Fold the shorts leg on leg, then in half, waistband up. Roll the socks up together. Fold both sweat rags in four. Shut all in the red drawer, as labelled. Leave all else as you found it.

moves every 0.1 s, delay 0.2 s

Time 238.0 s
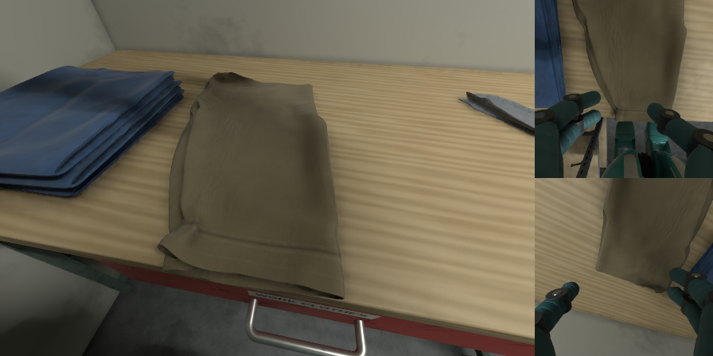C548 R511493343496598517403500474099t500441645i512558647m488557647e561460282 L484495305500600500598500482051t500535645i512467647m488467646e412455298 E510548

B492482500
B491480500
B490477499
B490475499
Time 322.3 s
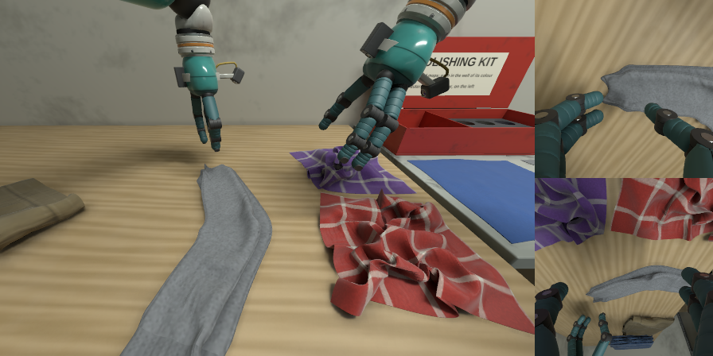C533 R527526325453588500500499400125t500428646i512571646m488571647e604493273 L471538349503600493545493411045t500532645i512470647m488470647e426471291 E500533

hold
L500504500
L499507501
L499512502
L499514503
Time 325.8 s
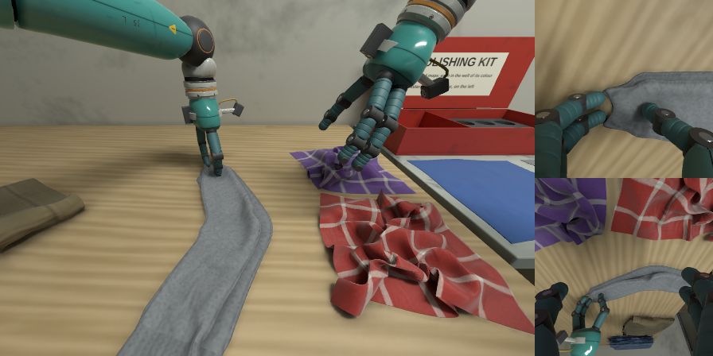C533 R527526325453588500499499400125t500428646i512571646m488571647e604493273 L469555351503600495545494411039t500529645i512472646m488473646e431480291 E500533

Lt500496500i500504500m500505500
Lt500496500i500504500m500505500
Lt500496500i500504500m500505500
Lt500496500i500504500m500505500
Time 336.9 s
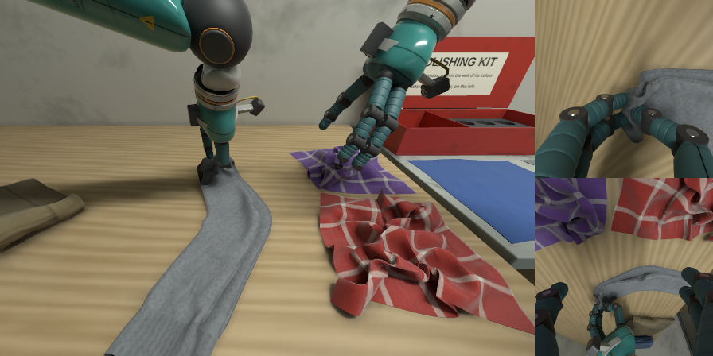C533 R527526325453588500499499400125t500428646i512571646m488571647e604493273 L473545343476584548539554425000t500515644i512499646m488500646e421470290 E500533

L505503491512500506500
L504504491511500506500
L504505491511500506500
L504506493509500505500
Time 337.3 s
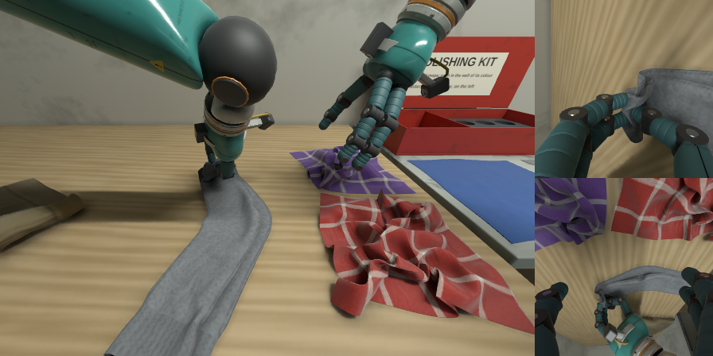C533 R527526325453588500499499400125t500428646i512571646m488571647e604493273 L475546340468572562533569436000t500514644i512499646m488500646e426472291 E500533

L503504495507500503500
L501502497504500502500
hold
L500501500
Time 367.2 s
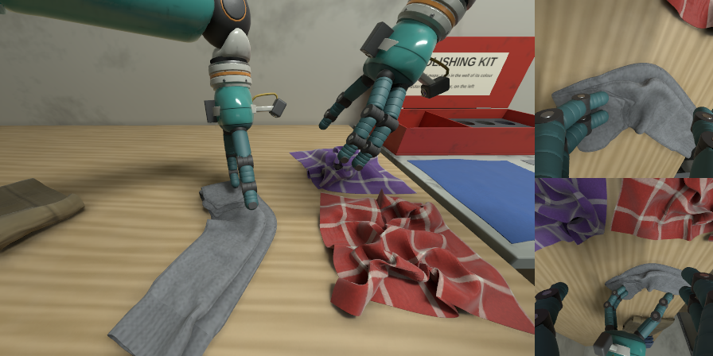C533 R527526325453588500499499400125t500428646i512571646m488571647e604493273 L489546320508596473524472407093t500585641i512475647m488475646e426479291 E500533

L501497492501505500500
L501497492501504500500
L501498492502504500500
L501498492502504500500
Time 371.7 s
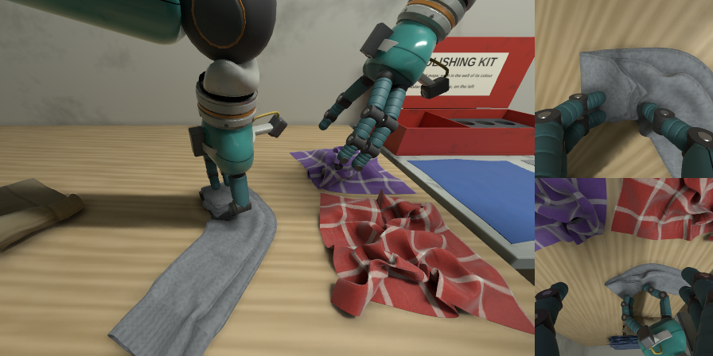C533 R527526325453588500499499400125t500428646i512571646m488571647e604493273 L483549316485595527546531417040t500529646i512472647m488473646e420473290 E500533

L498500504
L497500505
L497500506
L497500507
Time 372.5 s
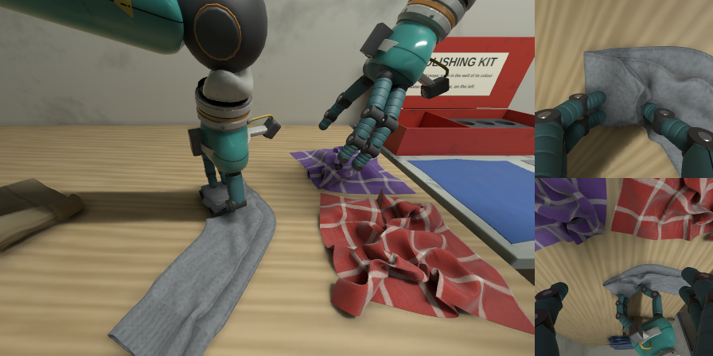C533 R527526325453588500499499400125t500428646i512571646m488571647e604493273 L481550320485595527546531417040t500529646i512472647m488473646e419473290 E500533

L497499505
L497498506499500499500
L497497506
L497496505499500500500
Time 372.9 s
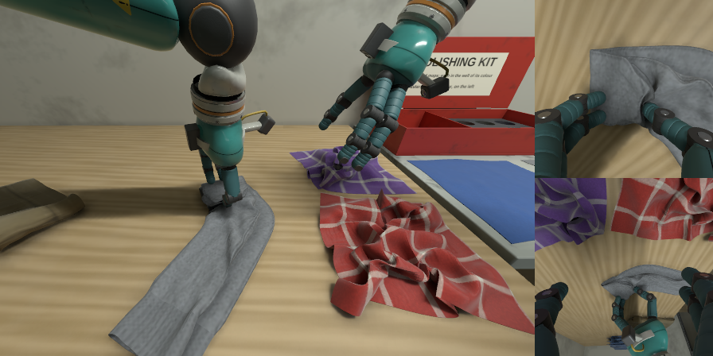C533 R527526325453588500499499400125t500428646i512571646m488571647e604493273 L479550322485595526546530417040t500529646i512472647m488473646e418473289 E500533

L498497504499500500500
L498497503499500500500
hold
hold
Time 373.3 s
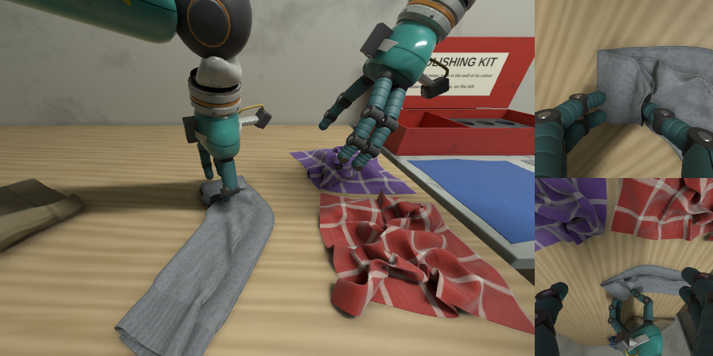C533 R527526325453588500499499400125t500428646i512571646m488571647e604493273 L478549325486596525546528416040t500529646i512472647m488473646e418472289 E500533

hold
L500501501499500499500t500495500i500505500m500504500
L500501501498500498500
L499501501498500498500t500495500i500505500m500504500
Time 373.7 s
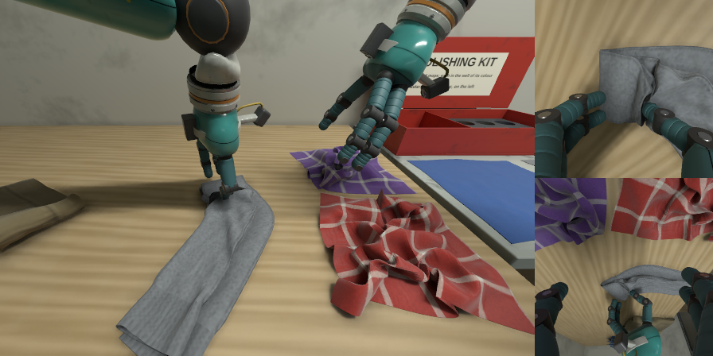C533 R527526325453588500499499400125t500428646i512571646m488571647e604493273 L478548325486596524546528416040t500529646i512472647m488473646e417472289 E500533

L499501501498500498500t500495500i500505500m500504500
Lt500495500i500505500m500504500
Lt500495500i500505500m500504500
Lt500495500i500505500m500504500
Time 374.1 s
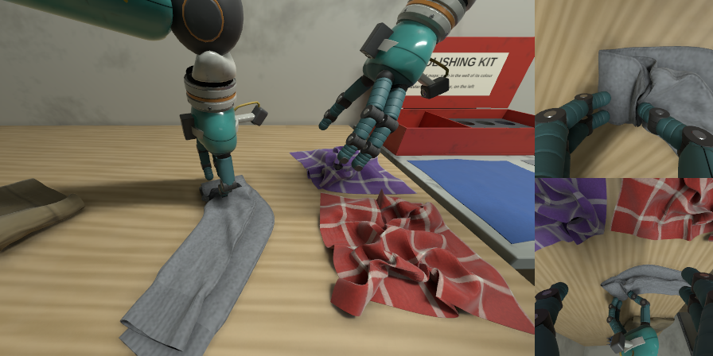C533 R527526325453588500499499400125t500428646i512571646m488571647e604493273 L478549325489597521547524415028t500523646i512478647m488478646e416472289 E500533

Lt500495500i500505500m500504500
Lt500495500i500505500m500504500
Lt500495500i500505500m500504500
Lt500495500i500505500m500504501
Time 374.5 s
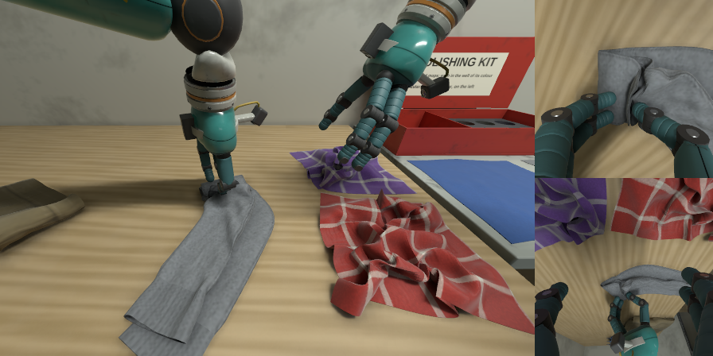C533 R527526325453588500499499400125t500428646i512571646m488571647e604493273 L478549325489597521547524415017t500517646i512484647m488482646e416472289 E500533

Lt500495500i500506500m500504501
Lt500494500i500506500m500505500
Lt500494500i500506500m500506500
Lt500494500i500506500m500506500
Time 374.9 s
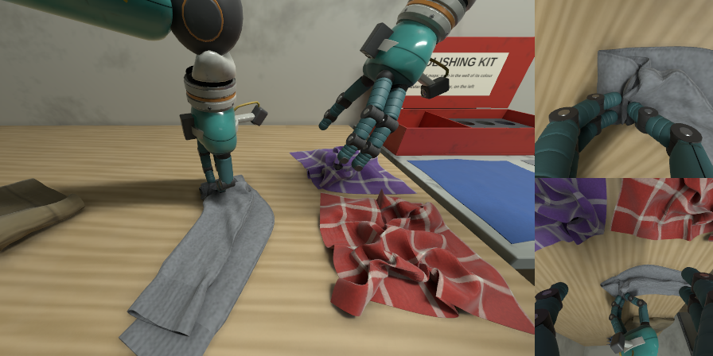C533 R527526325453588500499499400125t500428646i512571646m488571647e604493273 L478549325489597521547524415006t500511646i512490647m488486647e416472289 E500533

Lt500494500i500506500m500506500
Lt500494500i500506500m500506500
Li500505499m500506499
Lt500497499m500508499
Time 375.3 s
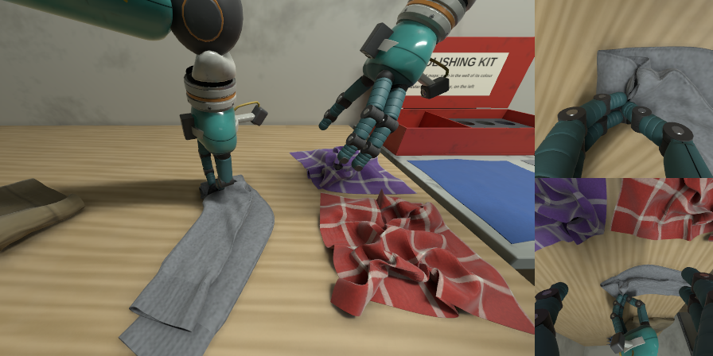C533 R527526325453588500499499400125t500428646i512571646m488571647e604493273 L478549325489597521547524415000t500506646i512495648m488492647e416472289 E500533

Lt500490495i500508496m500508496
Lt500484492i500512494m500513494
Lt500479489i500514493m500516492
hold
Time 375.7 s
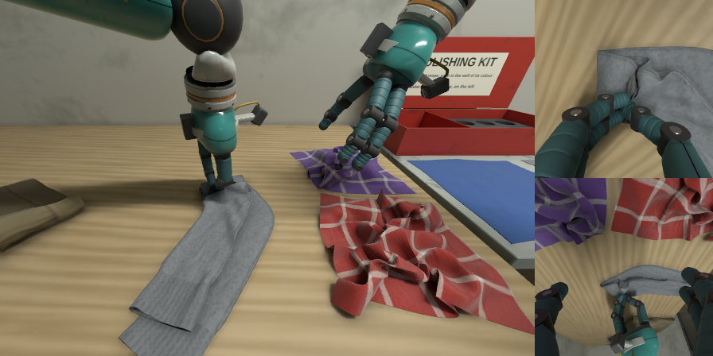C533 R527526325453588500499499400125t500428646i512571646m488571647e604493273 L478549325489597521547524415000t500505647i512499647m488493648e416472289 E500533

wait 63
L499499501t500478487i500513493m500519491
L499498502499500500500t500470479i500520487m500526485
L499496503498500499500t500468477i500521486m500527484
L499495503498500499500t500469478i500521487
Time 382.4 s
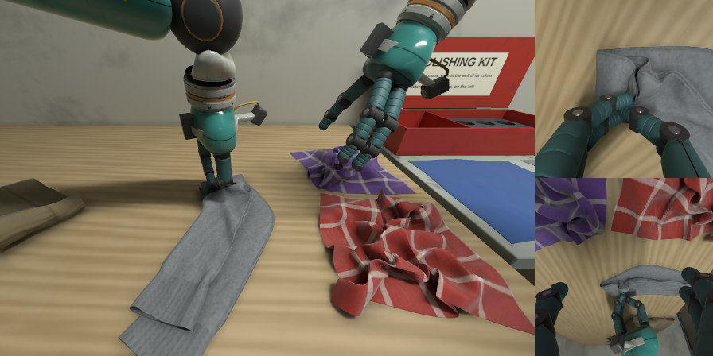C533 R527526325453588500499499400125t500428646i512571646m488571647e604493273 L478548326489597520547523415000t500503646i512502645m488493648e416472289 E500533

L498495503498501499500
L498495504497501499500
L498495504497500499500
L498495503498500499500
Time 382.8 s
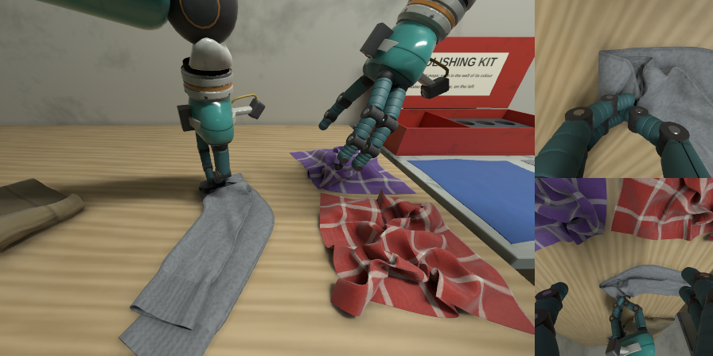C533 R527526325453588500499499400125t500428646i512571646m488571647e604493273 L477546327491598518547520414000t500502646i512503645m488494647e415471289 E500533

L498495503498500499500
L498495503498500499500
L498496503498500499500
L499497502
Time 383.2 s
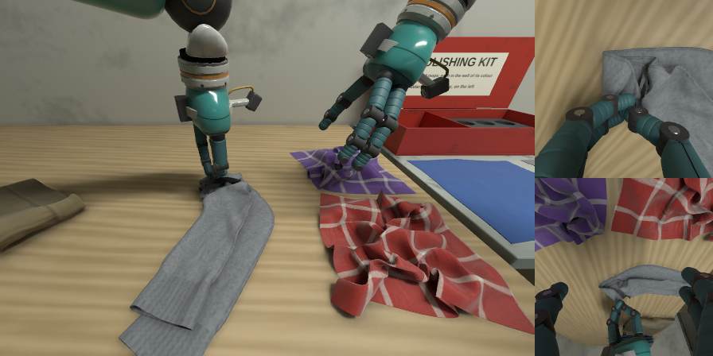C533 R527526325453588500499499400125t500428646i512571646m488571647e604493273 L476544328492599514547516413000t500502646i512504645m488494647e415470289 E500533

hold
hold
hold
hold
Lm500527485
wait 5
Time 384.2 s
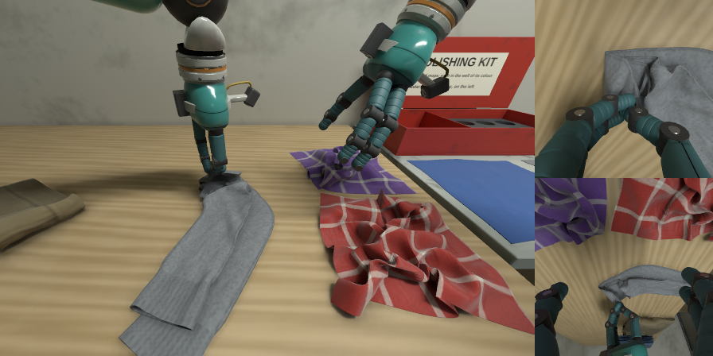C533 R527526325453588500499499400125t500428646i512571646m488571647e604493273 L476543329493599513547515413000t500502646i512504645m488494647e415470289 E500533

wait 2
L498498503499500499500
L496495505498500499500
L494493508497500499500
L493492510497500498500
L492492511497500498500
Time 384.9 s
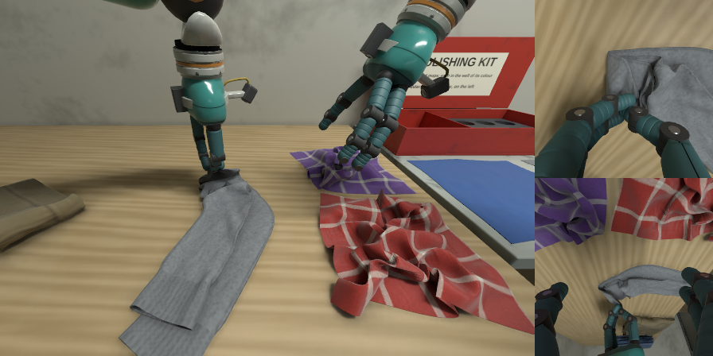C533 R527526325453588500499499400125t500428646i512571646m488571647e604493273 L475542330494599511547512413000t500502646i512504645m488494647e414470288 E500533

L492494512496500498500
L492496512496500498500
L493499511497500498500
L493501512497500498500
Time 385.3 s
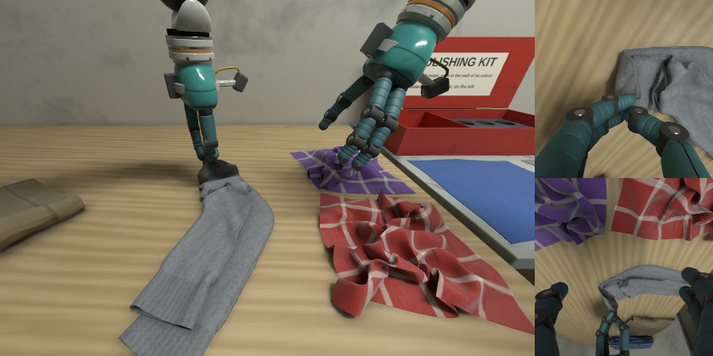C533 R527526325453588500499499400125t500428646i512571646m488571647e604493273 L472539335497600505548506412000t500502645i512504645m488494647e414469288 E500533

L492503512497500498500
L492505512497500499500
L492507512497500499500
L493507512497500498500
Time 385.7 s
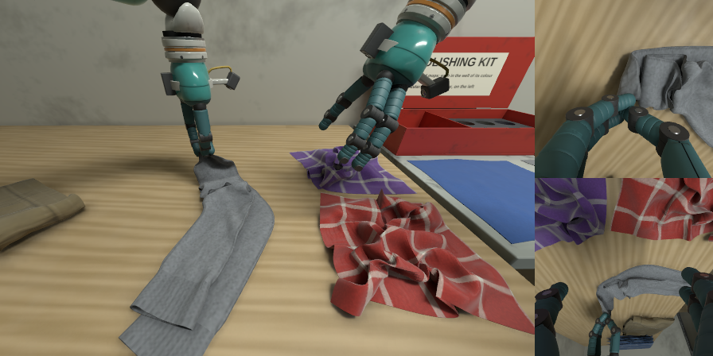C533 R527526325453588500499499400125t500428646i512571646m488571647e604493273 L468540340500600501548501412000t500502645i512504645m488494647e415470289 E500533

L493507512497500498500
L493508511498500499500
L494509510498500499500
L495509509498500499500
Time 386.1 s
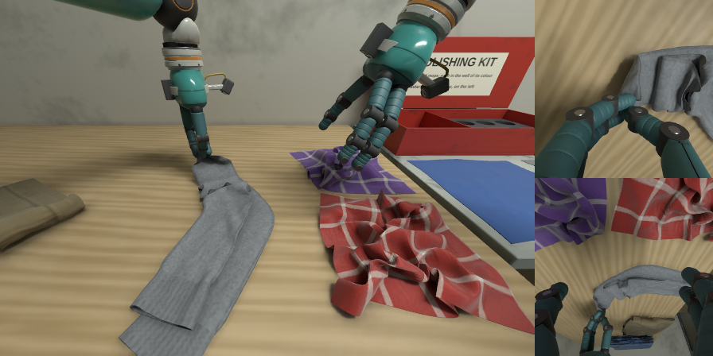C533 R527526325453588500499499400125t500428646i512571646m488571647e604493273 L465543346502600496548495412000t500502645i512504645m488494647e419473290 E500533

L495510509498500499500
L495512508498500499500
L495513507498500499500
L496510506499500499500
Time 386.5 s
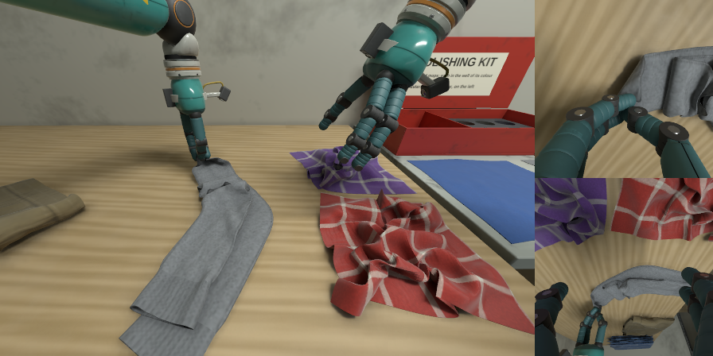C533 R527526325453588500499499400125t500428646i512571646m488571647e604493273 L463547350504600492548492413000t500501645i512505644m488494647e423475290 E500533

L498507504499500499500
L499504502
hold
hold
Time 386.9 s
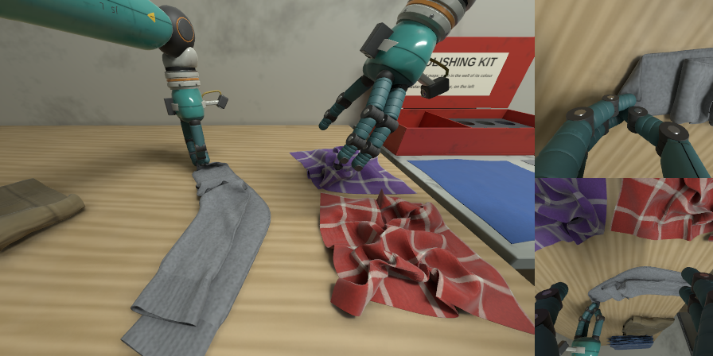C533 R527526325453588500499499400125t500428646i512571646m488571647e604493273 L461551352505599490548489413000t500501645i512505644m488494647e427478291 E500533

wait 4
L500498500501500501500t500475482i500514490m500523487
L500497500502500501500t500494493i500497498m500507494
L500497500502500501500t500517500i500480502m500488499
Lt500523501i500474502m500481500
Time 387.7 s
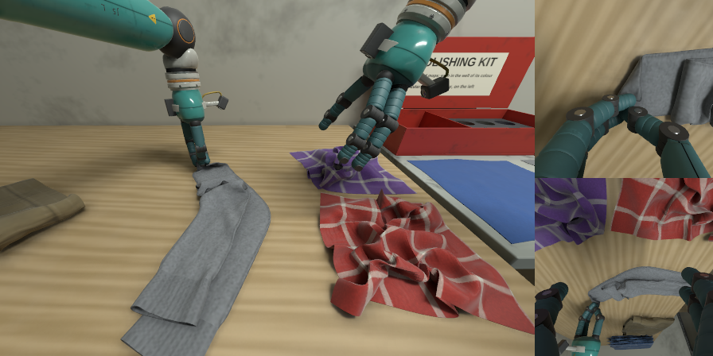C533 R527526325453588500499499400125t500428646i512571646m488571647e604493273 L462551352505599491548490413000t500501645i512504644m488494647e427478291 E500533

Lt500528502i500478503m500478501
Lt500516501i500483502m500487501
Lt500506500m500495500
hold
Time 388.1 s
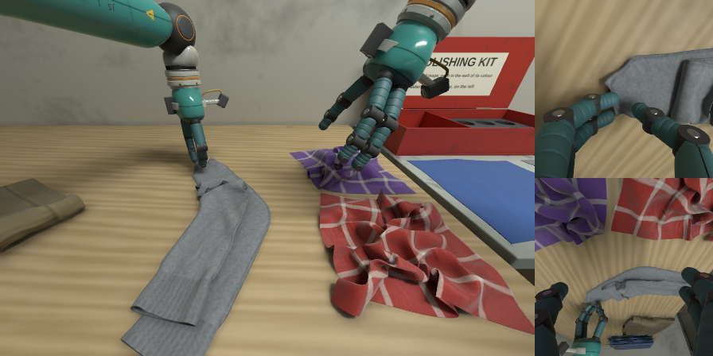C533 R527526325453588500499499400125t500428646i512571646m488571647e604493273 L462550352504600493548492413023t500521645i512483646m488479647e426478291 E500533

Lt500499500m500501500
hold
Lt500499500
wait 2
L501495499501500500500
L502489498503500501500
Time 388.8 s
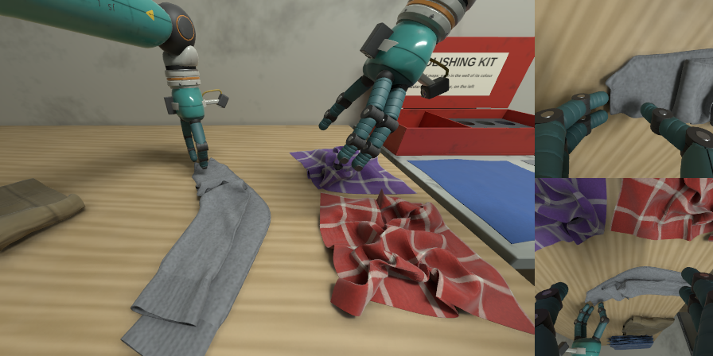C533 R527526325453588500499499400125t500428646i512571646m488571647e604493273 L462550352504600493548492413035t500527645i512475647m488475647e426478291 E500533

L503483496504500502500
L504481493504499503500
L505483492504499502500
L506486491503500501500
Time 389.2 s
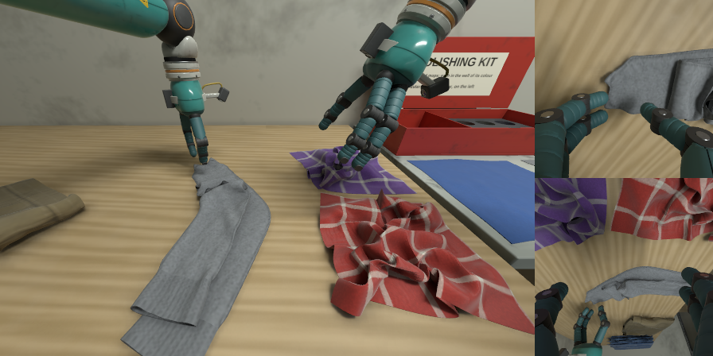C533 R527526325453588500499499400125t500428646i512571646m488571647e604493273 L462546351502600496548496412035t500527645i512475647m488475647e422475290 E500533

L507489489
L508490487
L509491485
L510492483
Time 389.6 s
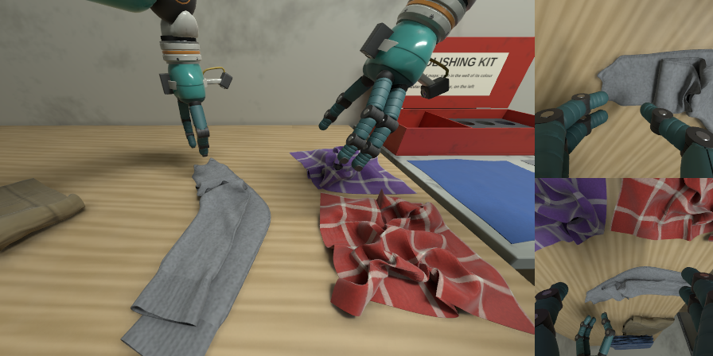C533 R527526325453588500499499400125t500428646i512571646m488571647e604493273 L465540347500600501549501413035t500527645i512475647m488475647e417470289 E500533

L511493481
L512494479
L513495478
L513497478
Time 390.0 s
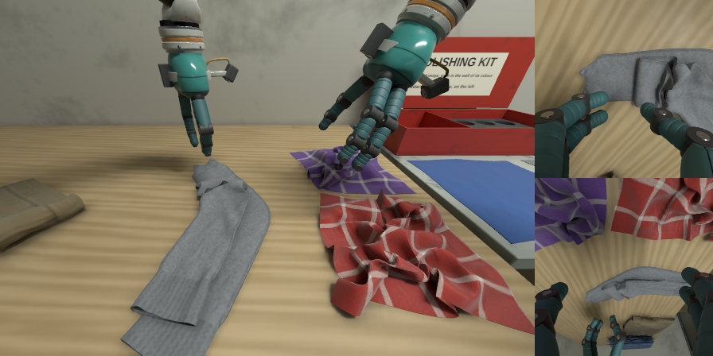C533 R527526325453588500499499400125t500428646i512571646m488571647e604493273 L469536339500600501549500413035t500527645i512475647m488475647e414468289 E500533

L512498481
L509499485
L505500492
hold
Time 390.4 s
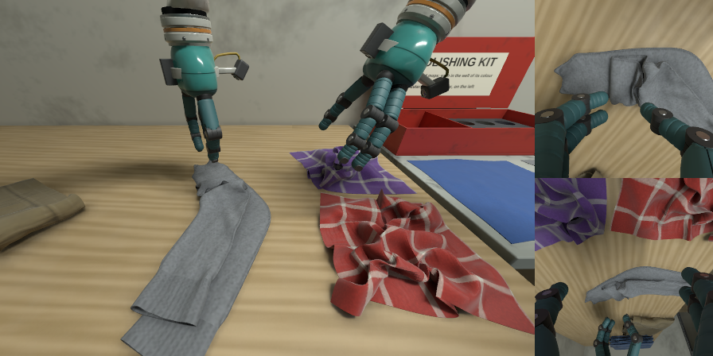C533 R527526325453588500499499400125t500428646i512571646m488571647e604493273 L475534330500600500549500413035t500527645i512475647m488475647e413467288 E500533

hold
L500500500
Lt500512500i500496500m500496500
Lt500529500
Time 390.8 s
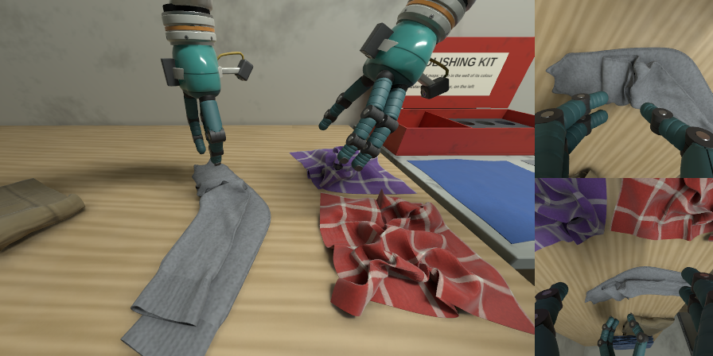C533 R527526325453588500499499400125t500428646i512571646m488571647e604493273 L476534328500600500549500413035t500527645i512475647m488475647e413467288 E500533

Lt500518502
Lt500513501
Lt500507501
Lt500508501
